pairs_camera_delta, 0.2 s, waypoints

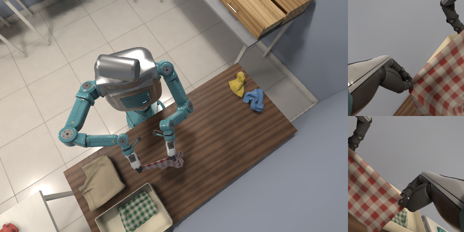R -203 324 1153, 18 65 74, 38 65 -66, 0, tips 15 33 124, 21 46 124, 8 47 125. L -13 261 1174, 10 66 74, -22 -71 67, 0, tips 15 -36 125, 22 -48 125, 4 -48 124. Base. Camera 1487, 0 -29 -96

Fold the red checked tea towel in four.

R: position x=-1 y=-1 z=+0 rotation rx=+0.1 ry=+0.2 rz=+0.6 thumb thumb_x=+3 thumb_y=+23 thumb_z=-10 index index_x=-3 index_y=-15 index_z=-8 middle middle_x=-3 middle_y=-7 middle_z=-5 | L: position x=-1 y=-1 z=-1 rotation rx=-0.1 ry=+0.2 rz=+0.1 thumb thumb_x=+4 thumb_y=-28 thumb_z=-12 index index_x=-3 index_y=+17 index_z=-9 middle middle_x=+1 middle_y=+7 middle_z=-4 | base forward=+2 left=-20 turn_left=+1.6
